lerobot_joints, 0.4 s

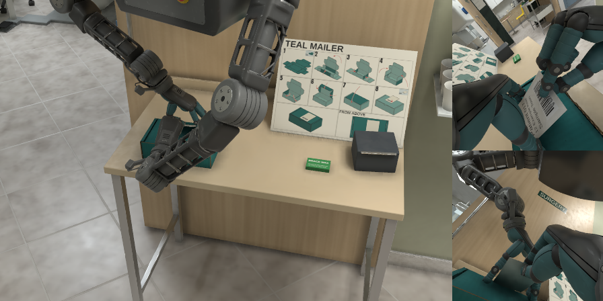R joints -40 8 -64 59 26 92 -40, -17 50 924, 84 33 -42, 43 7 90, 0, tips 15 41 124, 17 50 125, 6 45 63, -10 43 56. L joints 3 54 -97 125 151 39 -138, 40 62 880, 0 -2 -100, -36 93 -2, 95, tips 15 9 124, 21 -102 125, 4 -102 125, -13 -103 122. Torso joints 557. Base. Camera -1040 -827 1807, 67 46 -59, 56 -83 -1
{"right_j1.pos": -40.4, "right_j2.pos": 7.8, "right_j3.pos": -64.4, "right_j4.pos": 59.3, "right_j5.pos": 25.6, "right_j6.pos": 91.9, "right_j7.pos": -39.6, "right_grip.pos": 0, "right_thumb_x.pos": 15.0, "right_thumb_y.pos": 41.3, "right_thumb_z.pos": 123.7, "right_index_x.pos": 16.8, "right_index_y.pos": 50.2, "right_index_z.pos": 125.2, "right_middle_x.pos": 6.2, "right_middle_y.pos": 44.6, "right_middle_z.pos": 62.5, "right_ring_x.pos": -10.0, "right_ring_y.pos": 42.6, "right_ring_z.pos": 56.0, "left_j1.pos": 2.8, "left_j2.pos": 53.5, "left_j3.pos": -97.1, "left_j4.pos": 125.0, "left_j5.pos": 151.4, "left_j6.pos": 39.1, "left_j7.pos": -138.5, "left_grip.pos": 99, "left_thumb_x.pos": 15.0, "left_thumb_y.pos": 8.7, "left_thumb_z.pos": 124.0, "left_index_x.pos": 21.5, "left_index_y.pos": -102.0, "left_index_z.pos": 125.5, "left_middle_x.pos": 3.7, "left_middle_y.pos": -101.7, "left_middle_z.pos": 125.0, "left_ring_x.pos": -12.9, "left_ring_y.pos": -102.6, "left_ring_z.pos": 121.7, "t1.pos": 556.9, "forward.pos": 0.0, "left.pos": 0.0, "turn_left.pos": 0.0}

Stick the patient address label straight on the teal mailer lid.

{"right_j1.pos": -41.4, "right_j2.pos": 8.8, "right_j3.pos": -64.6, "right_j4.pos": 61.2, "right_j5.pos": 25.3, "right_j6.pos": 91.6, "right_j7.pos": -40.3, "right_grip.pos": 0, "right_thumb_x.pos": 19.1, "right_thumb_y.pos": 67.2, "right_thumb_z.pos": 111.4, "right_index_x.pos": 22.6, "right_index_y.pos": 24.1, "right_index_z.pos": 111.5, "right_middle_x.pos": 6.2, "right_middle_y.pos": 44.7, "right_middle_z.pos": 62.4, "right_ring_x.pos": -9.9, "right_ring_y.pos": 42.6, "right_ring_z.pos": 55.9, "left_j1.pos": 3.3, "left_j2.pos": 53.0, "left_j3.pos": -97.4, "left_j4.pos": 124.6, "left_j5.pos": 152.9, "left_j6.pos": 39.6, "left_j7.pos": -139.2, "left_grip.pos": 100, "left_thumb_x.pos": 15.0, "left_thumb_y.pos": 8.0, "left_thumb_z.pos": 124.0, "left_index_x.pos": 21.4, "left_index_y.pos": -101.4, "left_index_z.pos": 125.5, "left_middle_x.pos": 5.6, "left_middle_y.pos": -104.6, "left_middle_z.pos": 125.9, "left_ring_x.pos": -12.8, "left_ring_y.pos": -102.0, "left_ring_z.pos": 121.6, "t1.pos": 556.5, "forward.pos": -0.1, "left.pos": 0.2, "turn_left.pos": 0.0}
